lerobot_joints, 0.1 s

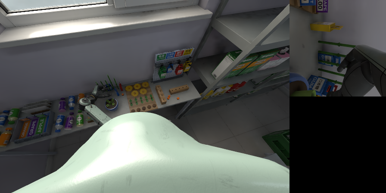R joints -45 18 84 -56 -74 1, 622 256 935, 37 -72 -59, 89 46 0, 38, tips 19 16 149, 19 95 150, 8 52 90, -14 49 80. Torso joints 716. Base. Camera 96 -10 1679, 50 -7 -87, -14 -99 0
{"j1.pos": -45.2, "j2.pos": 17.5, "j3.pos": 84.1, "j4.pos": -56.2, "j5.pos": -74.2, "j6.pos": 0.8, "grip.pos": 33, "thumb_x.pos": 19.5, "thumb_y.pos": 16.4, "thumb_z.pos": 148.8, "index_x.pos": 19.1, "index_y.pos": 95.5, "index_z.pos": 149.8, "middle_x.pos": 7.9, "middle_y.pos": 52.3, "middle_z.pos": 89.8, "ring_x.pos": -13.6, "ring_y.pos": 48.6, "ring_z.pos": 79.9, "t1.pos": 715.6, "forward.pos": 0.0, "left.pos": 0.0, "turn_left.pos": 0.0}

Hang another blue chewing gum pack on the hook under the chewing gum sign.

{"j1.pos": -44.5, "j2.pos": 17.2, "j3.pos": 84.1, "j4.pos": -55.9, "j5.pos": -73.4, "j6.pos": 0.8, "grip.pos": 33, "thumb_x.pos": 19.6, "thumb_y.pos": 16.1, "thumb_z.pos": 148.8, "index_x.pos": 19.6, "index_y.pos": 95.6, "index_z.pos": 149.7, "middle_x.pos": 7.4, "middle_y.pos": 53.0, "middle_z.pos": 89.3, "ring_x.pos": -13.6, "ring_y.pos": 47.9, "ring_z.pos": 79.4, "t1.pos": 715.5, "forward.pos": -0.1, "left.pos": 0.0, "turn_left.pos": 0.0}
